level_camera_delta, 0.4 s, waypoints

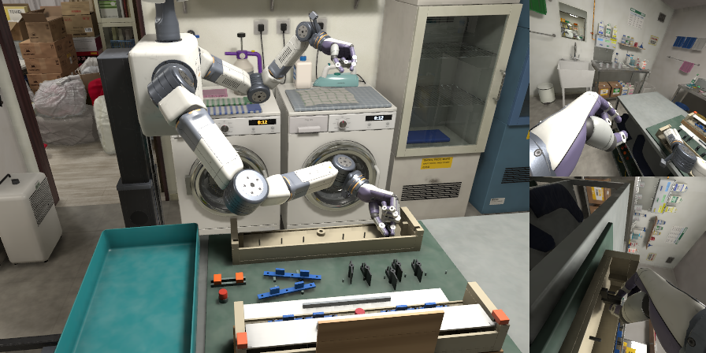R 328 665 916, 4 53 -85, 99 -11 -2, 0, tips 15 37 125, 17 54 126, 6 45 65, -10 42 57, -22 41 52. L 271 342 1400, 8 62 -78, -99 15 2, 8, tips 15 -30 125, 15 -63 126, 6 -43 74, -10 -41 66, -21 -39 60. Camera 717, -1 47 88, 100 1 0

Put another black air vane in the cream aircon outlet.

R500500500500500500507t500494499i499508499m500499506r500498506l501498506 L500500500500500500499t500500500i500500500m500500499r500500500l500500500
